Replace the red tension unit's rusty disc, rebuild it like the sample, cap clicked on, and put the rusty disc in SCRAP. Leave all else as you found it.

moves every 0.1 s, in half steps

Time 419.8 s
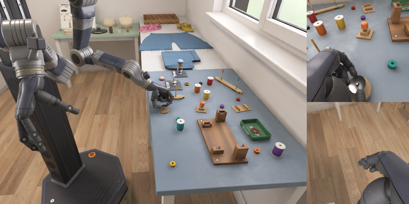C534 R440583345556583497449531420096t515488623i521606624m504606625r487607622l472604602e410582427 L512640445521588458410500456016t517475606i517432607m506456570r491460563l479461557e409595495

L499472502500496500500t500498499i500503499m500500497l500500498
L499462506498490499500m500500497r499499498l500499498
L499454515496484498500
L499446533496478495500l500499499
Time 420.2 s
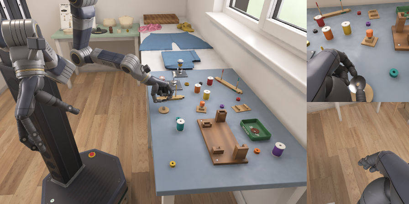C534 R440583345556583497449531420096t515488623i521606624m504606625r487607622l472604602e410582427 L512632446524588459414500449016t517475606i517432608m506456567r490460560l479460554e409595495

L501444555492472494500
L503454578488468492500
L502466593488468489500
L502476600489468490500
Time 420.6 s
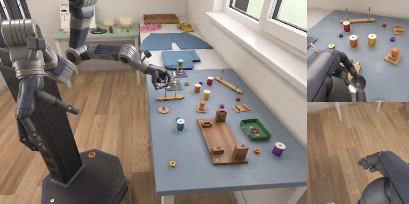C534 R440583345556583497449531420096t515488623i521606624m504606625r487607622l472604602e410582427 L513622462539583459428500431016t517475606i517432608m506456566r490459560l479459554e402593496

L503482603493468492500e470488502
L504482606497470496500
L505482604504470502500
L505484604507470508500
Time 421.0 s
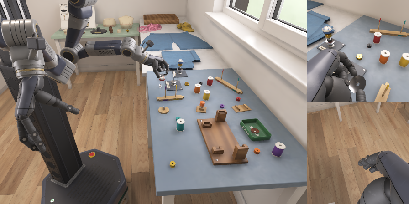C534 R440583345556583497449531420096t515488623i521606624m504606625r487607622l472604602e410582427 L515618486550581468446500416016t517475606i517432608m506456566r490459560l479459554e398592495

L503486598509470514500
L503488587508474515500
L503492573506476514500
L500498552504482509500
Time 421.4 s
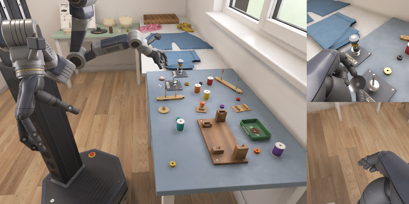C534 R440583345556583497449531420096t515488623i521606624m504606625r487607622l472604602e410582427 L516616506546587482464500407016t517475606i517432608m506456566r490459560l479459554e407595488

L500502531504488506500
L499502515
hold
hold
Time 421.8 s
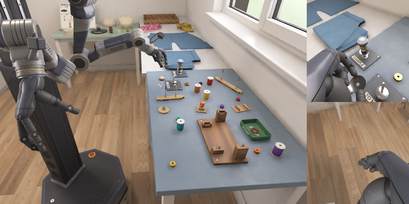C534 R440583345556583497449531420096t515488623i521606624m504606625r487607622l472604602e410582427 L516617510544588485469500405016t517475606i517432608m506456566r490459560l479459554e410596487

hold
L504498497
L509498496502498501500
L516510490501498503500
L523526487501500503500
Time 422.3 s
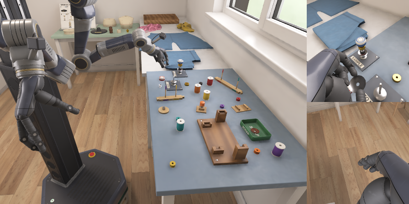C534 R440583345556583497449531420096t515488623i521606624m504606625r487607622l472604602e410582427 L518618509543589486470500405016t517475606i517432608m506456566r490459560l479459554e413597486

L519530489501500503500
L512526495501500503500
L504514497
hold
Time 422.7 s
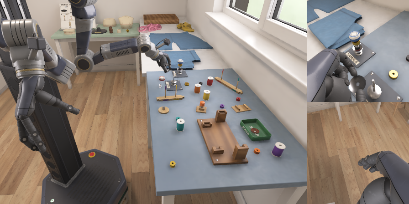C534 R440583345556583497449531420096t515488623i521606624m504606625r487607622l472604602e410582427 L522623508541590487470500405016t517475606i517432608m506456566r490459560l479459554e415598485

hold
hold
L527500491503500504500
L551500484503500508500
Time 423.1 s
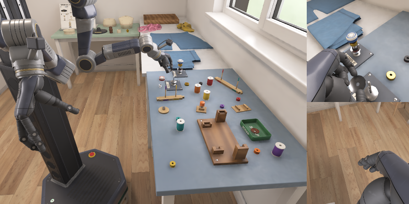C534 R440583345556583497449531420096t515488623i521606624m504606625r487607622l472604602e410582427 L526623507540591487469500405016t517475606i517432608m506456566r490459560l479459554e418598484

L539502486
L512504495
L497504501
L493504501
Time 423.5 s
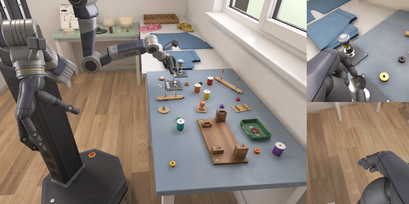C534 R440583345556583497449531420096t515488623i521606624m504606625r487607622l472604602e410582427 L529624506538592488469500405016t517475606i517432608m506456566r490459560l479459554e425598482

L496506500
L500506500
L500504500
hold
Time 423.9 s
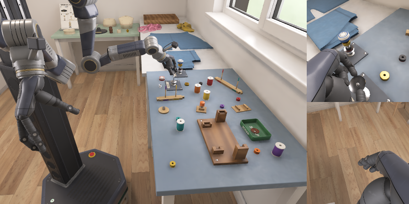C534 R440583345556583497449531420096t515488623i521606624m504606625r487607622l472604602e410582427 L529626506538592488469500405016t517475606i517432608m506456566r490459560l479459554e424598482

hold
hold
L498510499
L498524499
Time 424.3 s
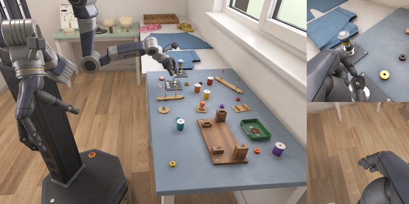C534 R440583345556583497449531420096t515488623i521606624m504606625r487607622l472604602e410582427 L529628506538592488469500405016t517475606i517432608m506456566r490459560l479459554e424598482

L498536499
L498542499
L497540501
L497532501
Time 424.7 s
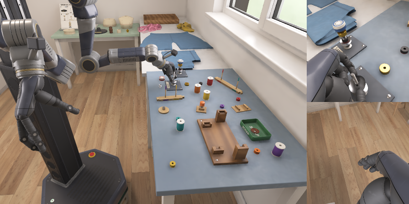C534 R440583345556583497449531420096t515488623i521606624m504606625r487607622l472604602e410582427 L529636506538592488469500405016t517475606i517432608m506456566r490459560l479459554e422598483

L497522501
L498514499
hold
hold
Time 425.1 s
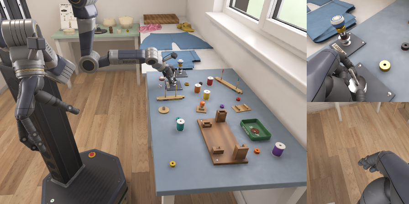C534 R440583345556583497449531420096t515488623i521606624m504606625r487607622l472604602e410582427 L529639505538592488469500405016t517475606i517432608m506456566r490459560l479459554e422598483

hold
Lt499499499r500499500
Lt499500500i500501500r500499500
Lt500501500i500499500r500501500
L497498501t500503500i500497500r500501500
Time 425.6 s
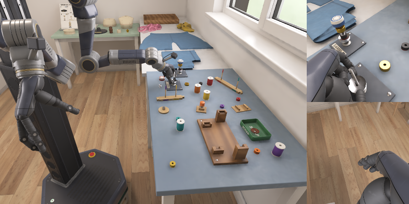C534 R440583345556583497449531420096t515488623i521606624m504606625r487607622l472604602e410582427 L529639505538592488469500405016t517475606i517432608m506456566r490459560l479459554e422598483

L490490502t500504500i500496500
L484478505t499506500i499493500m500500502r500500502l500500501
L478472507t499505500i499494500m500500505r500500503
L477472506m500500506r500500504l500500502
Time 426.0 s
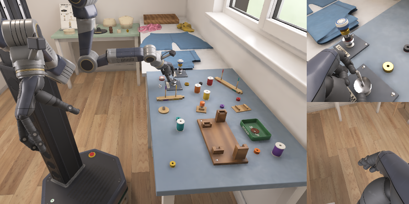C534 R440583345556583497449531420096t515488623i521606624m504606625r487607622l472604602e410582427 L526635506538592488470500405026t516481606i516425608m506456569r490460561l478459555e419598484

L488478505m500500505r500499503
L503486504499500497500r500500502l500500502
L525494504498500495500m500500502r500500502
L546500506497500492500l500500502
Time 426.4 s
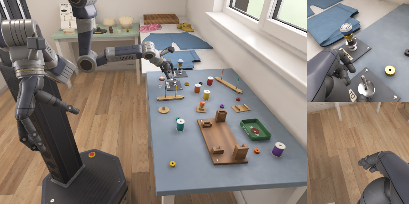C534 R440583345556583497449531420096t515488623i521606624m504606625r487607622l472604602e410582427 L527632508540591487469500405028t516483606i516423608m506456574r490460565l478459557e420598483

L566504507498500490500
L581506508497500489500r500500501
L590508508496500487500l500501501
L593510507497500487500
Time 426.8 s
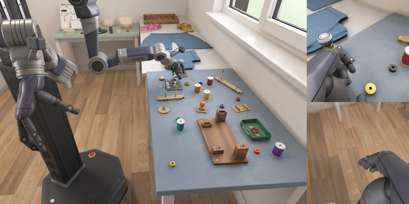C534 R440583345556583497449531420096t515488623i521606624m504606625r487607622l472604602e410582427 L545634509547587484469500405028t516483606i516423608m506456574r490460566l478460558e435598479

L584512507497500489500l501501501
L571512507497500489500
L550512503498500490500
L530512502499500493500
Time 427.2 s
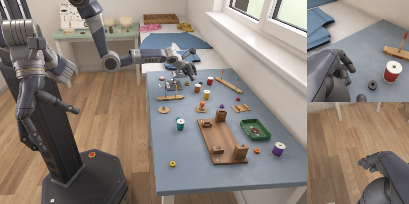C534 R440583345556583497449531420096t515488623i521606624m504606625r487607622l472604602e410582427 L561637510553583482469500405028t516483606i516423608m506456574r490460566l479461559e448595476

L512506499
hold
L498498499
hold
L498500499t500496500i500504500
